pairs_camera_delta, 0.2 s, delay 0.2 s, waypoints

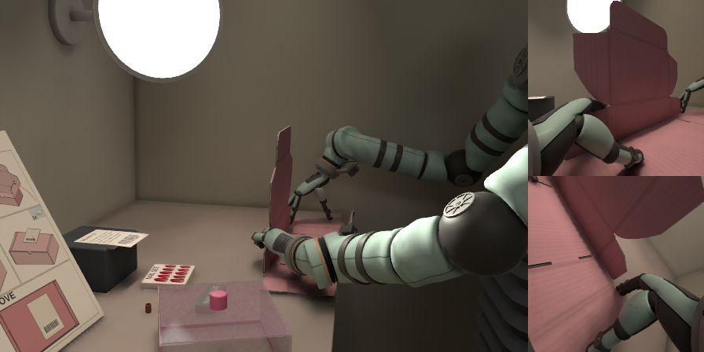R 113 104 1285, 7 98 20, -99 9 -9, 81, tips 13 -11 103, 18 90 104, 4 91 105. L 33 145 1000, 4 41 91, 83 49 -26, 63, tips 20 -4 105, 18 -81 105, 3 -78 105. Base. Camera 1120, 3 -98 -17

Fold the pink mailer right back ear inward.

R: position x=+27 y=+3 z=-1 rotation rx=-0.5 ry=+0.8 rz=-0.1 thumb thumb_x=+0 thumb_y=+0 thumb_z=+0 index index_x=+0 index_y=-1 index_z=+0 middle middle_x=+0 middle_y=-3 middle_z=+0 | L: position x=+2 y=+7 z=+3 rotation rx=-0.3 ry=+4.3 rz=+0.0 grip=+5 thumb thumb_x=-8 thumb_y=+5 thumb_z=-1 index index_x=+0 index_y=+1 index_z=+0 middle middle_x=+0 middle_y=+0 middle_z=+0 | base forward=+0 left=+0 turn_left=+0.0
